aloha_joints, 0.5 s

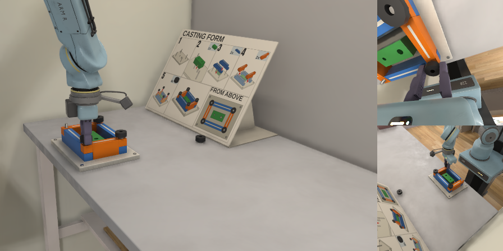R joints 39 29 44 136 -52 34 -137, 403 -21 70, -1 0 -100, -19 -98 0, 27. Torso joints 500. Camera 87 -837 390, 57 76 -31, 81 -59 4
[0.680, 0.510, 0.760, 2.376, -0.908, 0.593, -2.398, 0.38, 0.500]

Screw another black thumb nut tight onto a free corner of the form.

[0.591, 0.466, 0.649, 2.395, -0.789, 0.529, -1.985, 0.00, 0.500]
